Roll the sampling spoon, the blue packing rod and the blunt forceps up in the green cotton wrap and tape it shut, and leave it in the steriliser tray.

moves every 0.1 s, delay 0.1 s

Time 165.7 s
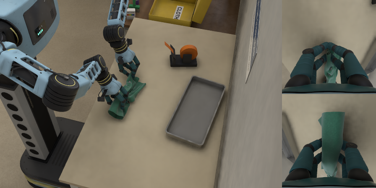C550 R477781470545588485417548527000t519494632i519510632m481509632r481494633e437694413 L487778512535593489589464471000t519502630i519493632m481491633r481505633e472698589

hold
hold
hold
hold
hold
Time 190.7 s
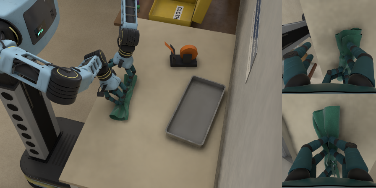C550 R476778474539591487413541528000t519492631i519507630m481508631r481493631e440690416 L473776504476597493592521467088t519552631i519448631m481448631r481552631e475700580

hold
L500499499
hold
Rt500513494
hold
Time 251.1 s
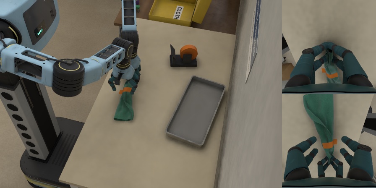C550 R480770483500600500403500524061t518462631i519539631m481539631r481461631e443688422 L486783511500600500596500473000t519502631i519493632m481492629r481508629e475700581

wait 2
L499499500
L499496500
L499493501
L498490500t500470478
L497488500
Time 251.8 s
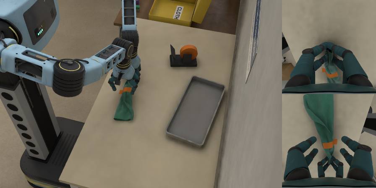C550 R480770483500600500403500524061t518462631i519539631m481539631r481461631e443688422 L486782511500600500596500473000t518502631i519493632m481492629r481508629e475699582

L497487499
L497486499
L497486499
L497486499
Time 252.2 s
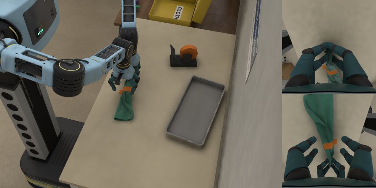C550 R480770483500600500403500524061t518462631i519539631m481539631r481461631e443688422 L485778511500600500596500473000t519502631i519493632m481492629r481508629e475698582

L497486499
L497485499
L498484498
L498484497
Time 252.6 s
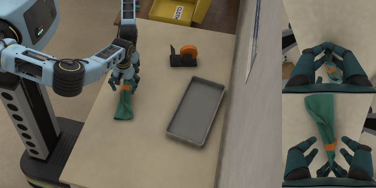C550 R480770483500600500403500524061t518462631i519539631m481539631r481461631e443688422 L485774510500600500596500473000t519502631i519493632m481492629r481508629e475696583

L499486496
L499490497
hold
hold
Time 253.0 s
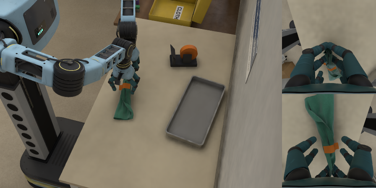C550 R480770483500600500403500524061t518462631i519539631m481539631r481461631e443688422 L485770510500600500596500473000t519502631i519493632m481492629r481508629e475695583

hold
hold
hold
hold
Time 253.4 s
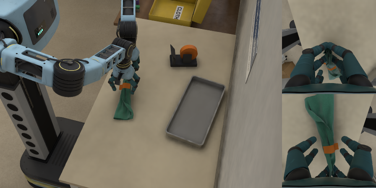C550 R480770483500600500403500524061t518462631i519539631m481539631r481461631e443688422 L485769509500600500596500473000t519502631i519493632m481492629r481508629e475695583

hold
hold
hold
hold
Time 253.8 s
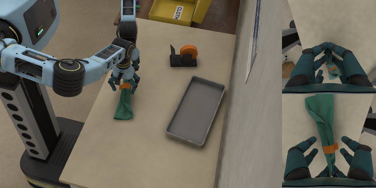C550 R480770483500600500403500524061t518462631i519539631m481539631r481461631e443688422 L485769509500600500596500473000t519502631i519493632m481492629r481508629e475695583

hold
hold
hold
hold
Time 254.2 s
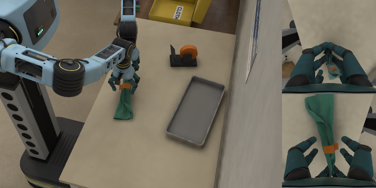C550 R480770483500600500403500524061t518462631i519539631m481539631r481461631e443688422 L485769509500600500596500473000t519502631i519493632m481492629r481508629e475695583

hold
hold
hold
hold
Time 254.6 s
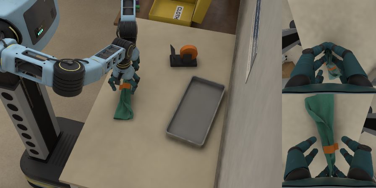C550 R480770483500600500403500524061t518462631i519539631m481539631r481461631e443688422 L485769509500600500596500473000t519502631i519493632m481492629r481508629e475695583

hold
hold
hold
hold
hold
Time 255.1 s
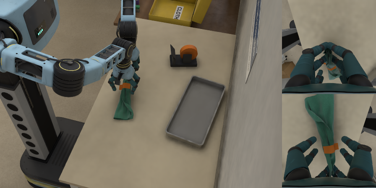C550 R480770483500600500403500524061t518462631i519539631m481539631r481461631e443688422 L485769509500600500596500473000t519502631i519493632m481492629r481508629e475695583

hold
hold
hold
hold
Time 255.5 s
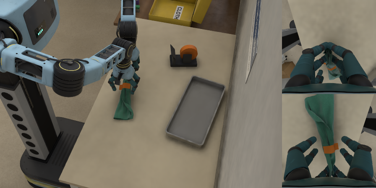C550 R480770483500600500403500524061t518462631i519539631m481539631r481461631e443688422 L485769509500600500596500473000t519502631i519493632m481492629r481508629e475695583

hold
hold
hold
hold
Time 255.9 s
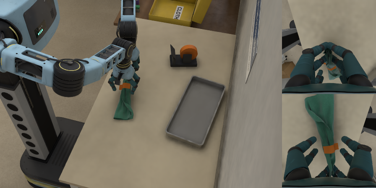C550 R480770483500600500403500524061t518462631i519539631m481539631r481461631e443688422 L485769509500600500596500473000t519502631i519493632m481492629r481508629e475695583

hold
hold
hold
hold
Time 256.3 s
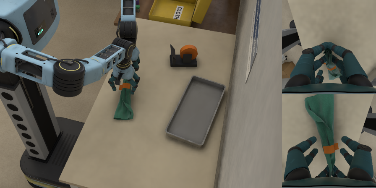C550 R480770483500600500403500524061t518462631i519539631m481539631r481461631e443688422 L485769509500600500596500473000t519502631i519493632m481492629r481508629e475695583

hold
R500502500505498499500t500503500i500496500m500496500r500503500
R500506500509496498500t500505500i500495500m500495500r500505500
R501509500513495497500i500495500m500495500
R501510500514494496500t500504500i500496500m500496500r500505500
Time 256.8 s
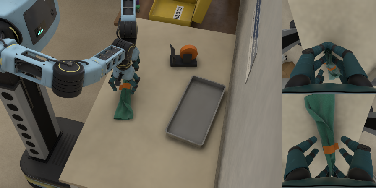C550 R480770484500600503403500522056t518464631i519536631m481536631r481463631e442688421 L485769509500600500596500473000t519502631i519493632m481492629r481508629e475695583

R502510500515494496500t500504499i500494499m500494499r500505499
R501510500514494497500t500501500i500499500m500499500r500501500
R501510500510496498500m500499500r500501500
R501511501506497499500i500501500m500501500
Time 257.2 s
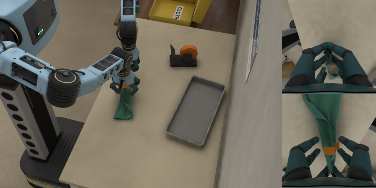C550 R481774484503598519401500516047t518468631i519531631m481531631r481468631e439692415 L485769509500600500596500473000t519502631i519493632m481492629r481508629e475695583

R501511502
R500511503
R500510503
R500509502
